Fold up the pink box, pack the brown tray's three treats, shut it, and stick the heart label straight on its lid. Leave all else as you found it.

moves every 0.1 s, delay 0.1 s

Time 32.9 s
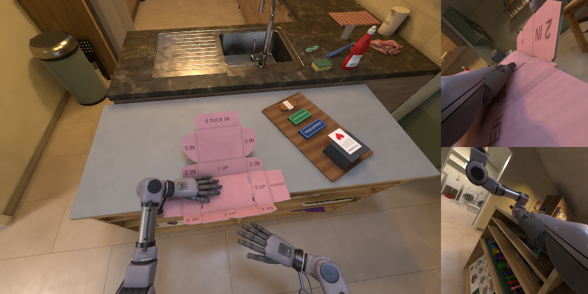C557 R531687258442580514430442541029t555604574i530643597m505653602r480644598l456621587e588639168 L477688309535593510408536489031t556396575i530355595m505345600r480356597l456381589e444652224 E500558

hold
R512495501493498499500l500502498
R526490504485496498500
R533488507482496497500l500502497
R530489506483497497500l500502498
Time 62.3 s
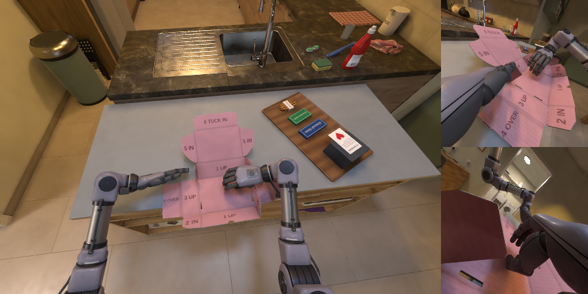C557 R512670312449586503414450486030t516527620i523572625m505572625r487572622l467573609e553648238 L454666304562566458443502418030t556396574i530356597m505347602r480355597l456378586e412645224 E500558

Rt499479503 L489505455506503501500
Rt500478503 L492502450504502500500
L493501449503502499500
Rt500477504 L493500447503502498500
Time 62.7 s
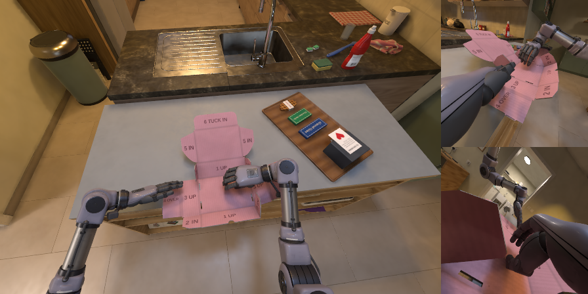C557 R512670312449586503414450486029t516528621i523572625m505572625r487572622l467573609e553648238 L449669288558573463439509422030t556396574i530356597m505347602r480355597l456378586e399641206 E500558

L493500447503502498500
Rt500476504 L494501450503502499500
L496501466501501499500
Rt499474503 L498500486
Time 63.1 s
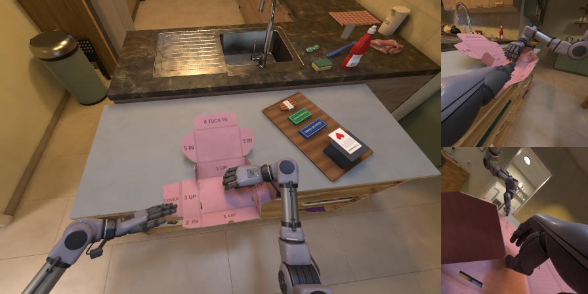C557 R512670312449586503414450486029t516528622i523572625m505572625r487572622l467573609e553648238 L446669266558574466437515424030t556396574i530356597m505347602r480355597l456378586e379621189 E500558

hold
Rt499473502
Rt499471502 L500501498
L504504483
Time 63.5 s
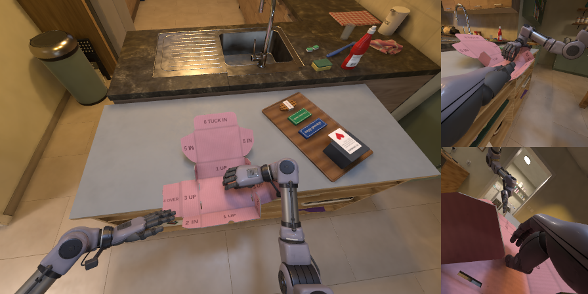C557 R512670312450586503414450486029t516528623i523572625m505572625r487572622l467573609e553648238 L445669262559573465437515424030t556396574i530356597m505347602r480355597l456378586e375617187 E500558

Rt498470501 L509509463
Rt497469501 L514517459500500500500
Rt497469501 L517524468
Rt498469501 L523516486498500500500
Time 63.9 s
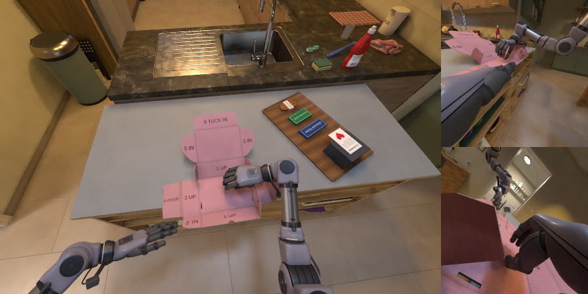C557 R512670312449586503414450486031t516526623i523572625m505572625r487572622l467573609e553647238 L449673251559573466437515424030t556396574i530356597m505347602r480355597l456378586e375613180 E500558

Rt498468501 L525501503496499500500
L516486515493498499500
Rt498467500 L503478517490498498500
Rt498466500 L497476519488498498500
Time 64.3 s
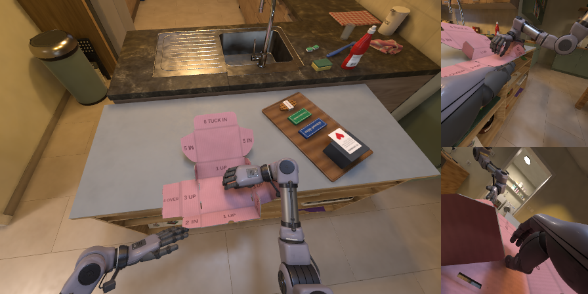C557 R512670312449586503414450486030t516527623i523572625m505572625r487572622l467573609e553648238 L458674250560571462438511422030t556396574i530357597m505347602r480355597l456378586e390628174 E500558

Rt498466500 L500478522487498496500
Rt498468500 L506480523488499495500m500499499
L510483523490500496500
Rt498469500 L517486519491499497500m500498498
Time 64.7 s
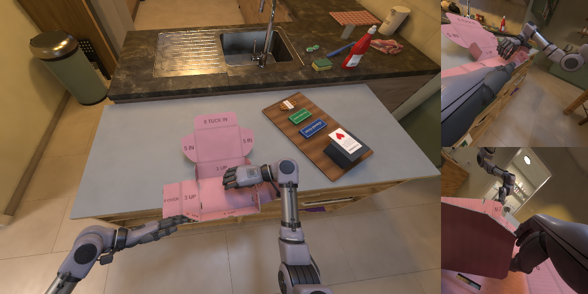C557 R511669312449586503414450486032t516525623i523572625m505572625r487572622l467573609e553648238 L458664259564559452440500420029t556396574i530357597m505348604r480355597l456378586e389631185 E500558

Rt498470500 L523489516493499498500m500498497
Rt497471500 L527495507499500499500m500498497
Rt498472501 L531501500505502501500m500498497
Rt498474501 L528507494509505504500
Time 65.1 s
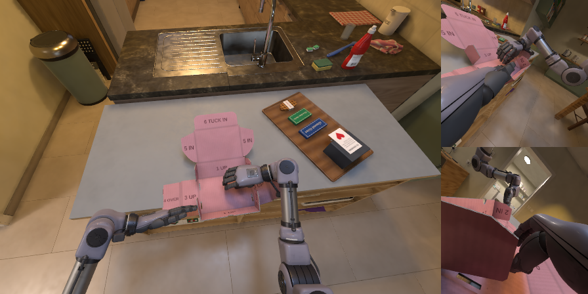C557 R511670312450586503414450486032t516525622i523572625m505572625r487572622l467573609e553648238 L467659266566553447440494420030t556396574i530357597m505347602r480355597l456378586e406644193 E500558

Rt498475501 L522511491512508506500
Rt499476501 L515514490513510507500
L510516490513510507500
Rt499478502 L506516491512510508500
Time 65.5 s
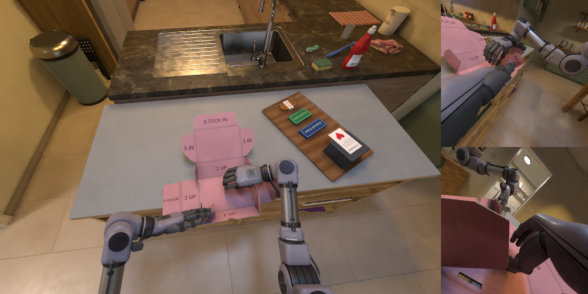C557 R511670312449586503414450486031t516526621i523572625m505572625r487572622l467573609e553648238 L477664264556566451433502426030t556396574i530357597m505346600r480355597l456378586e430652191 E500558

L504516492511510508500m500500501
Rt499479502 L502511495508507505500
Rt499479502 L500504497m500502502
L497496499496497499500m500502503r500501501
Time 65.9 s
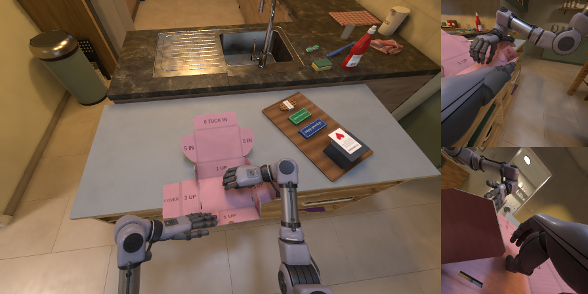C557 R512670312449586503414450486030t516527621i523572625m505572625r487572622l467573609e553648238 L478670261544579456424506436031t556396574i530357597m505344600r480354596l456378586e443653190 E500558

Rt500480503 L494488501489493495500
L492484502487491492500
Rt500480503 L492483503487490492500
L490485501487490492500
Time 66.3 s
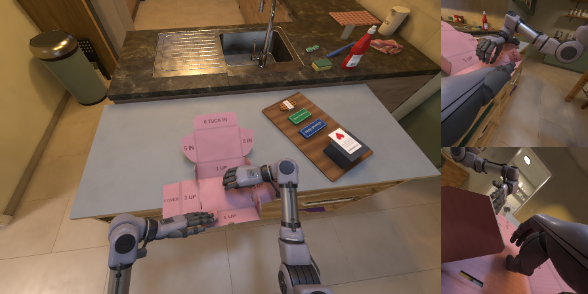C557 R512670312449586503414450486030t516527620i523572625m505572625r487572622l467573609e553648238 L476666262552570452430503429030t556396574i530357597m505346602r480355597l456378586e432652190 E500558

Rt500480503 L486486499487491493500m500499499
L481489497489493495500m500499498
L478494496493496496500
L472503491499498499500m500499498
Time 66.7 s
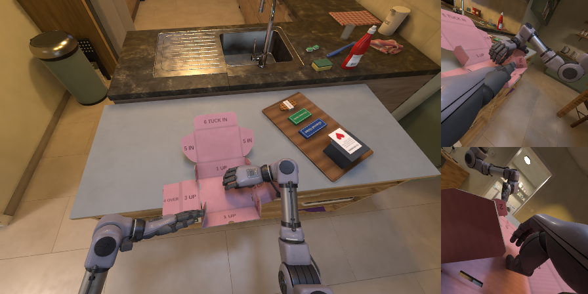C557 R512670312449586503414450486030t516527621i523572625m505572625r487572622l467573609e553648238 L471659262565556448439496421030t556396574i530357597m505346602r480355597l456378586e410645189 E500558

Rt500479503 L467511487505499502500m500499498
Rt500478503 L474514487511498503500m500498497
L487515491516497504500
Rt500478503 L495516492518497505500m500497497
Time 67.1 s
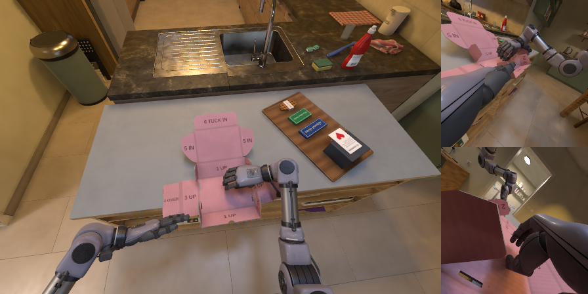C557 R512670312449586503414450486030t516527621i523572625m505572625r487572622l467573609e553648238 L459661259565558451441498419029t556396574i530357597m505349605r480355597l456378586e386628184 E500558

Rt500478504 L496516492517496505500
Rt500477504 L496516493517496504500
Rt499476503 L496516493517496505500m500498497
Rt499475503 L496516493517496505500m500499499
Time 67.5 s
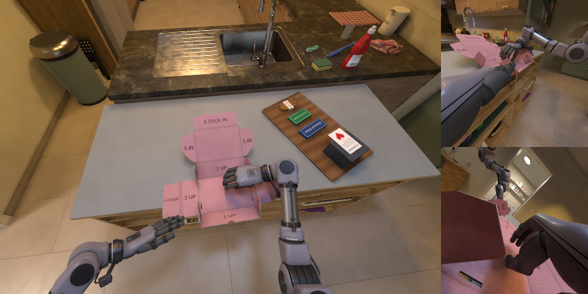C557 R512670312449586503414450486029t516528622i523572625m505572625r487572622l467573609e553648238 L456669257563574475445518418030t556396574i530357597m505346602r480355597l456378586e384622175 E500558

Rt499474503 L496516493517497505500m500501500
Rt499473503 L496517493517497505500
Rt499472502 L496517493517496505500
Rt498471502 L496517492517496505500
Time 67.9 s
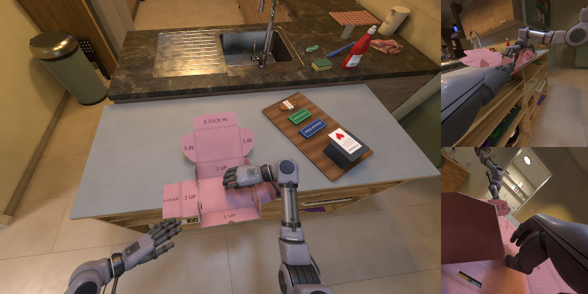C557 R512670312449586503414450486029t516528623i523572625m505572625r487572622l467573609e553648238 L454677255557582499448535422030t556396574i530357597m505347602r480355597l456378586e387619166 E500558

Rt498470501 L496516492517496505500
L497511495511497503500
Rt498469501 L499505498504499501500
Rt498468501
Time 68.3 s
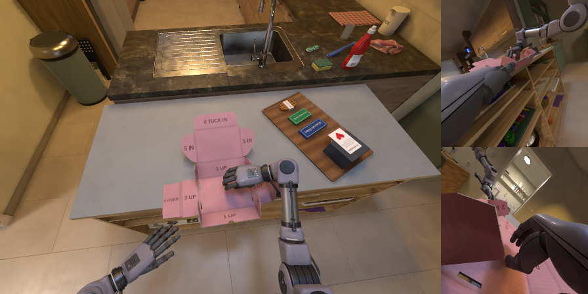C557 R512670312449586503414450486030t516527623i523572625m505572625r487572622l467573609e553648238 L452683254552583521450549429030t556396574i530357597m505347602r480355597l456378586e390618160 E500558

hold
Rt498467501
Rt498467500
Rt497466500 L500499498
hold
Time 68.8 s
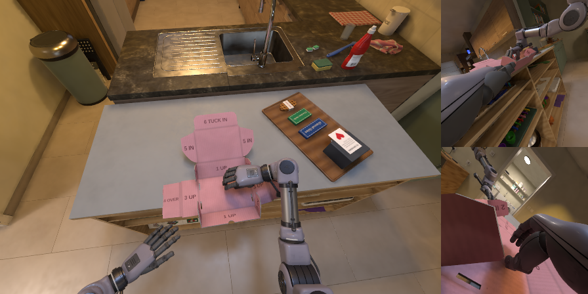C557 R511669312449586503414450486031t516526623i523572625m505572625r487572622l467573609e553648238 L452683254552583521449549429030t556396574i530357597m505347602r480355597l456378586e391618160 E500558

hold
L501500499
hold
hold
hold
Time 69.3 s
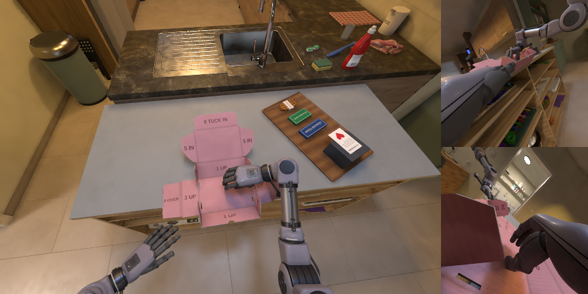C557 R511669312449586503414450486032t516525623i523572625m505572625r487572622l467573609e553648238 L452683254552583521449549429030t556396574i530357597m505347602r480355597l456378586e391618160 E500558

Rt497468500
hold
Rt497469500
Rt498470500
Rt498471501
Rt498472501
Rt498473501
Rt498474501
hold
Rt498475501
Rt499476501
Rt499477502
hold
Rt499478502
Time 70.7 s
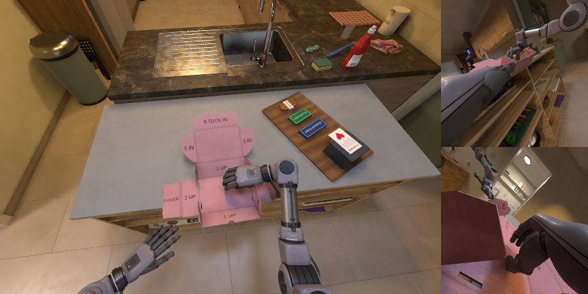C557 R512670312449586503414450486031t516526621i523572625m505572625r487572622l467573609e553648238 L452683254552583521449549429030t556396574i530357597m505347602r480355597l456378586e391618160 E500558

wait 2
L504514504507496502500
Rt500478503 L508527509513492503500
Rt499480503 L513531511515490503500
L510530513515490504500
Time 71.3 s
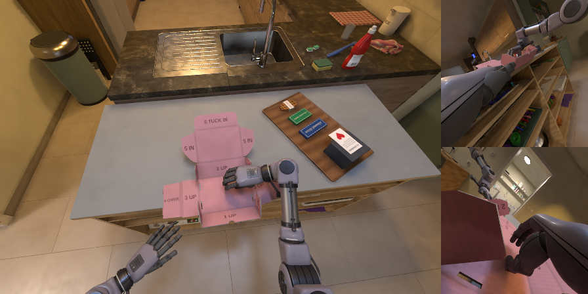C557 R512670312449586503414450486031t515526620i523572625m505572625r487572622l467573609e553648238 L454689256548582532452555432030t556396574i530357597m505347602r480355597l456378586e400624157 E500558

Rt500479503 L510528519513491504500
L510522524511493503500
L509511527507496501500
L506499527503499500500
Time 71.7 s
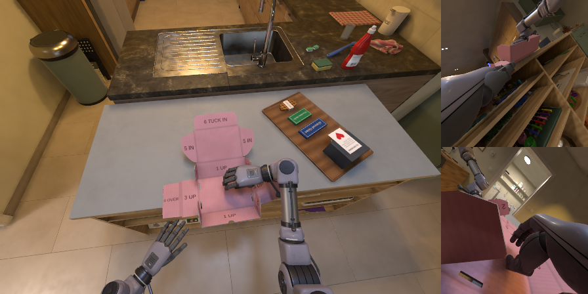C557 R512670312449586503414450486030t516527621i523572625m505572625r487572622l467573609e553648238 L458700266538575554458566438030t556396574i530357597m505347602r480355597l456378586e417636159 E500558

Rt500478503 L501484519499504501500
L496472508495508503500
L495468502491511504500m500501501
Rt500477503 L498468500488512504500i500499499
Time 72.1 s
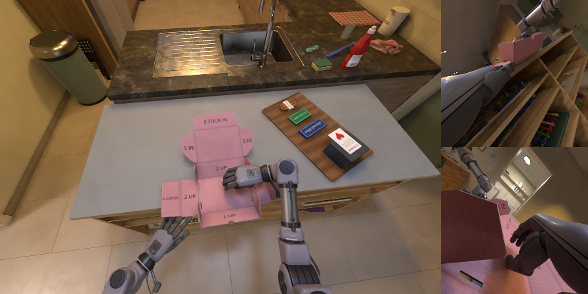C557 R512670312449586503414450486030t516527621i523572625m505572625r487572622l467573609e553648238 L459694274540576551454565440029t556396574i530357597m505348603r480355597l456378586e420639163 E500558

L502470500487512503500i500499499m500499500
Rt500477503 L505474500486511503500i500498497
Rt500477503 L507477501486512503500i500497496m500498498
Rt500476503 L508480502488512502500
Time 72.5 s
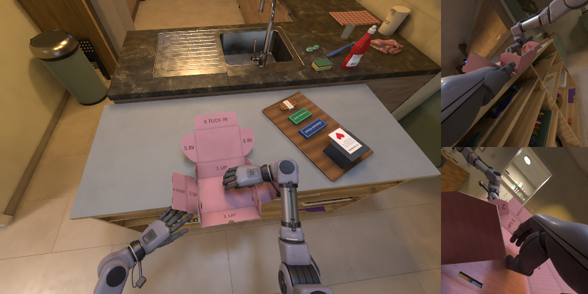C557 R512670312449586503414450486030t516527621i523572625m505572625r487572622l467573609e553648238 L459683274542586528439550438027t556396574i530361602m505349605r480355597l456378586e416640167 E500558

L506488502493507501500i501495494
Rt500475503 Li501496494m500497496
Rt499474503 Lm500497497
L500500498500501500500i500498497
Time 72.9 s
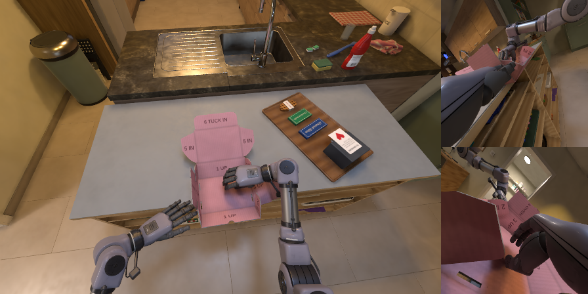C557 R512670312450586503414450486030t516527622i523572625m505572625r487572622l467573609e553648238 L462677274542590513432541440029t556396574i530357597m505347602r480355597l456378586e416644174 E500558

Rt499473503 Li500496495
Rt499472502 Li500500502
Rt498471502 L500501498i500501501
Rt498470501 L492503495i500502502
